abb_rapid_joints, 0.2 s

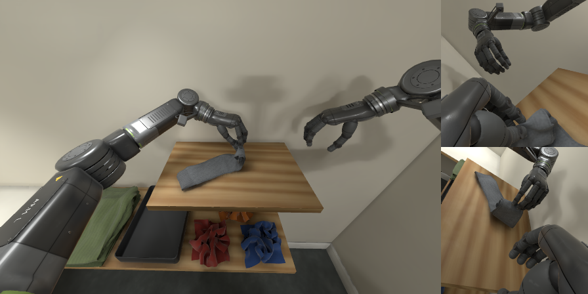R joints 89 65 -59 90 119 -86 -39, 444 -302 457, 5 12 -99, 34 93 13, 44, tips 15 17 125, 21 77 125, 4 76 126, -12 77 122, -28 79 109. L joints 88 15 -73 59 138 -73 -66, 503 -65 418, -13 -45 -88, 24 85 -47, 0, tips 16 -39 125, 22 -54 127, 3 -53 126, -13 -47 121, -27 -49 109. Torso joints 399. Base. Head 0 35. Camera 81 -2 707, 81 0 -58, 0 -100 0
T_ROB_R: MoveAbsJ [88.8,65.4,-58.9,89.6,119.4,-86.0,-39.0], vmax, fine, tool0;
T_ROB_R: g_MoveTo 44.2;
T_ROB_R: Set_thumb [15.5,17.2,124.5];
T_ROB_R: Set_index [21.2,76.5,125.5];
T_ROB_R: Set_middle [3.8,76.3,125.6];
T_ROB_R: Set_ring [-12.5,77.0,122.0];
T_ROB_R: Set_little [-28.0,79.1,109.2];
T_ROB_L: MoveAbsJ [88.1,15.5,-72.7,58.8,137.9,-73.0,-65.9], vmax, fine, tool0;
T_ROB_L: g_MoveTo 0.0;
T_ROB_L: Set_thumb [16.3,-38.7,125.5];
T_ROB_L: Set_index [22.2,-53.9,126.6];
T_ROB_L: Set_middle [3.1,-52.7,125.8];
T_ROB_L: Set_ring [-12.8,-46.9,121.3];
T_ROB_L: Set_little [-27.2,-49.3,109.5];
Set_torso [398.9];
Set_base [0.0,0.0,0.0];
Set_head [0.1,35.4];

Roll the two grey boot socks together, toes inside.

T_ROB_R: g_MoveTo 44.1;
T_ROB_R: Set_thumb [15.3,17.5,124.5];
T_ROB_R: Set_index [20.4,75.8,125.5];
T_ROB_R: Set_middle [3.7,76.3,125.6];
T_ROB_R: Set_ring [-12.5,76.8,122.0];
T_ROB_R: Set_little [-27.3,79.6,109.3];
T_ROB_L: MoveAbsJ [86.7,17.1,-71.7,59.8,138.2,-72.6,-66.9], vmax, fine, tool0;
T_ROB_L: Set_thumb [17.1,-63.3,115.2];
T_ROB_L: Set_index [20.1,-39.5,120.0];
T_ROB_L: Set_middle [4.1,-45.2,122.1];
T_ROB_L: Set_ring [-12.7,-46.7,121.2];
T_ROB_L: Set_little [-27.1,-49.2,109.5];
Set_base [0.0,0.1,0.0];
